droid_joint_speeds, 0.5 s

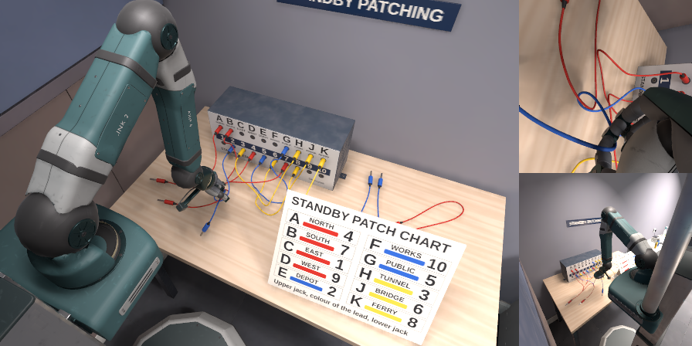R joints 3 53 134 -42 -63, 448 -46 121, 19 -55 -82, 68 67 -29, 0, tips 17 38 106, 20 47 107, 7 45 63. Torso joints 792. Base. Camera -69 -433 963, 58 30 -76, 42 -91 -5

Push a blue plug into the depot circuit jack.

[0.02, 0.00, 0.00, 0.00, 0.00, 1.00, 0.000, 0.000, 0.000, 0.000, 0.000, 0.000, 0.000, 0.000, 0.000, 0.000, 0.000, 0.000, 0.000]
